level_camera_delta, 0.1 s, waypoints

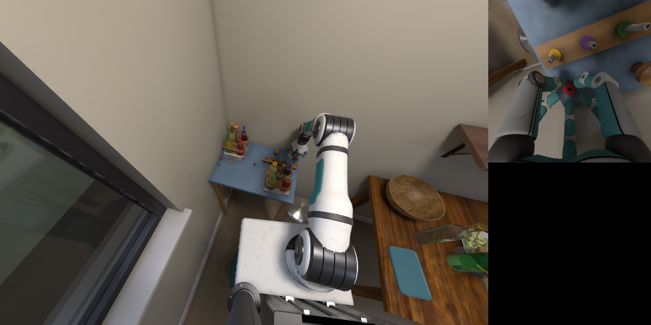R 349 905 649, 0 100 0, 0 0 100, 35, tips 0 -25 146, 24 -8 146, 15 21 146, -15 21 146, -24 -8 146. Base. Camera 945, 0 83 55, 100 0 0

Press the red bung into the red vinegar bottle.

R500510500500500501501t500499501i501500501m501501501r499501501l499500500 B500499500
